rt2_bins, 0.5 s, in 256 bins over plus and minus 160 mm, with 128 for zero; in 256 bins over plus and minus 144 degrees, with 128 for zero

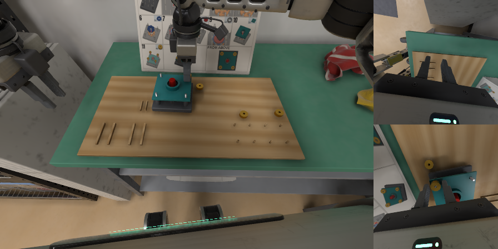R 513 -52 79, 0 0 -100, -99 14 0, 31. L 398 276 127, 0 0 -100, 97 -25 0, 28. Base. Head -6 56. Camera 111 -8 392, 56 -6 -83, -11 -99 0

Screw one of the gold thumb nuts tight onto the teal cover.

0 128 128 128 128 128 133 254 128 128 128 128 128 128 192 128 128 128 128 128
